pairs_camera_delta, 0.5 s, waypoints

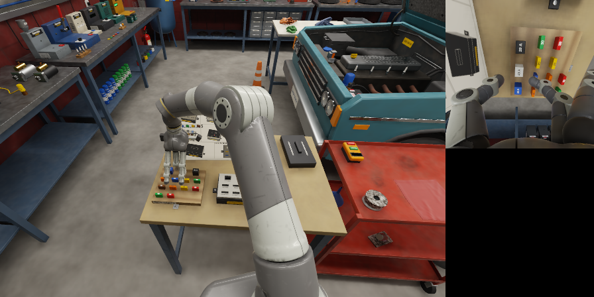R -187 58 926, 0 74 67, -6 67 -74, 50, tips 0 -44 176, 30 125 157, 0 29 178, -30 125 157. Camera 790, 0 -72 -70

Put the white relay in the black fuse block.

position x=-1 y=+13 z=+12 rotation rx=+0.0 ry=+0.0 rz=+0.1 grip=-27 thumb thumb_x=+0 thumb_y=+17 thumb_z=-2 index index_x=+0 index_y=-3 index_z=+2 middle middle_x=+0 middle_y=-16 middle_z=-4 ring ring_x=+0 ring_y=-2 ring_z=+2
